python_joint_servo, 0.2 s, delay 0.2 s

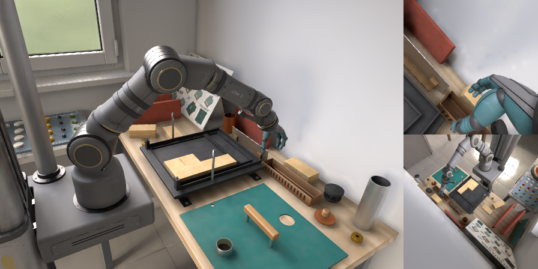R joints 25 37 20 86 -8 23 -8, 621 -66 111, 0 0 -100, 100 3 0, 61, tips 13 3 105, 18 76 106, 3 76 105. Torso joints 516. Base. Camera -12 -645 601, 45 75 -48, 87 -50 4
arm.servo_j([0.435, 0.643, 0.351, 1.498, -0.143, 0.399, -0.139])
arm.gripper.move(0.061)
arm.move_thumb(0.013, 0.003, 0.105)
arm.move_index(0.018, 0.076, 0.106)
arm.move_middle(0.003, 0.076, 0.105)
torso.move(0.516)
base.move(0.000, 0.000, 0.000)

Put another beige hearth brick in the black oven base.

arm.servo_j([0.435, 0.639, 0.351, 1.503, -0.143, 0.398, -0.138])
arm.move_middle(0.003, 0.075, 0.105)
base.move(0.030, -0.055, 0.001)
